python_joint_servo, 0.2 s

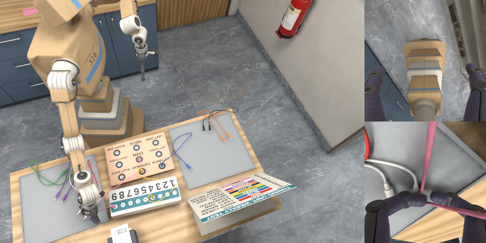R joints 3 40 61 70 -7 -98 -21, 127 -781 9, -21 -26 -94, 79 -61 -1, 4, tips 0 -6 121, 0 15 131. L joints 118 -15 -102 78 -76 29 -86, 347 -17 187, 0 0 -100, 0 -100 0, 126, tips 0 75 146, 0 -74 147. Torso joints 530. Base. Camera 520 -963 1310, 3 48 -88, 100 0 3
right.servo_j([0.059, 0.693, 1.060, 1.221, -0.130, -1.709, -0.361])
right.gripper.move(0.004)
right.move_thumb(0.000, -0.006, 0.121)
right.move_index(0.000, 0.015, 0.131)
left.servo_j([2.058, -0.254, -1.787, 1.368, -1.330, 0.511, -1.507])
left.gripper.move(0.126)
left.move_thumb(0.000, 0.075, 0.146)
left.move_index(0.000, -0.074, 0.147)
torso.move(0.530)
base.move(0.000, 0.000, 0.000)

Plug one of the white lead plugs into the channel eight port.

right.servo_j([0.047, 0.691, 1.078, 1.210, -0.129, -1.688, -0.367])
right.gripper.move(0.006)
right.move_thumb(0.000, -0.012, 0.131)
right.move_index(0.000, 0.010, 0.131)
left.servo_j([2.059, -0.256, -1.788, 1.363, -1.330, 0.513, -1.510])
